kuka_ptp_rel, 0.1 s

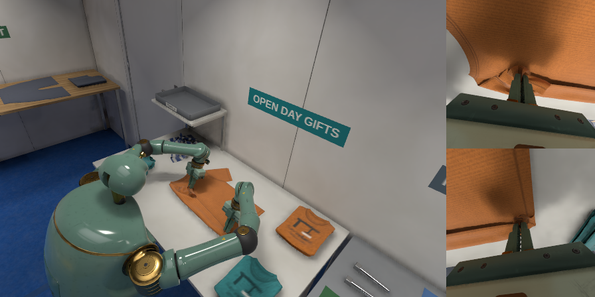R joints 115 25 -104 77 -104 121 6, 541 -151 29, -43 -1 -90, 4 -100 0, 4. L joints 110 29 -92 76 152 -128 -89, 569 178 39, -34 -1 -94, -3 -100 3, 4. Torso joints 155. Base. Camera -9 -687 997, 56 61 -56, 76 -65 5

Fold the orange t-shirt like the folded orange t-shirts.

R: PTP_REL {A1 -0.07, A2 -0.30, A3 -0.21, A4 -0.84, A5 -0.03, A6 0.06, A7 -0.62}
R: GRIP(5.6)
L: PTP_REL {A1 -0.23, A2 -0.64, A3 0.09, A4 -1.60, A5 -0.14, A6 -0.35, A7 -0.72}
L: GRIP(2.4)
